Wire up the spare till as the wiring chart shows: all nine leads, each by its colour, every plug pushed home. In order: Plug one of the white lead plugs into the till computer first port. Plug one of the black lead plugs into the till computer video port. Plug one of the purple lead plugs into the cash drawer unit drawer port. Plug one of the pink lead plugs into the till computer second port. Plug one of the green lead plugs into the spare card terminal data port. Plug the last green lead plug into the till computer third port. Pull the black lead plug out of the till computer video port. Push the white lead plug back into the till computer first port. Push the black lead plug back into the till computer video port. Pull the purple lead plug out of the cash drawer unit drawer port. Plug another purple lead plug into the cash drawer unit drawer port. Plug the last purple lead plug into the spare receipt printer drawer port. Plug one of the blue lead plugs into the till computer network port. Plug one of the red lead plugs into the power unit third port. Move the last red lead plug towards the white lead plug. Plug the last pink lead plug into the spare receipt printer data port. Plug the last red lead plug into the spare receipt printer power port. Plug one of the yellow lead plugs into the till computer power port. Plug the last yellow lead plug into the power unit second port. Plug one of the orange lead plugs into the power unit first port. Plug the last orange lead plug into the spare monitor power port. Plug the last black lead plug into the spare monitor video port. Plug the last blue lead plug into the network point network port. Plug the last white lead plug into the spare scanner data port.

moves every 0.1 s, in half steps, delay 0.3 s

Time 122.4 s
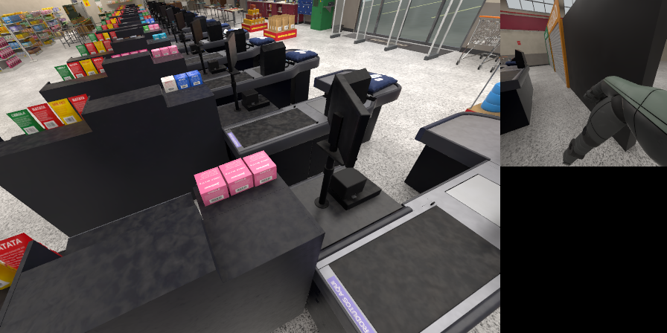C542 R524755000538574556592478466115t519487648i527625649m505626650r484626645e426792000

R500500497 B525501514
B522501512
B518501510
B515500508
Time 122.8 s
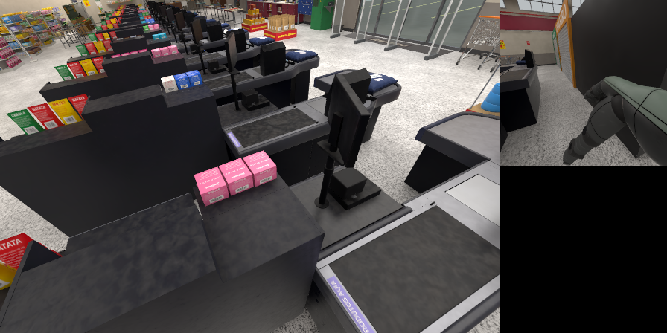C542 R534755000534574558594478473115t519487648i527625649m505626650r484626645e439792000

B513500507
B509500507
B506500505
hold
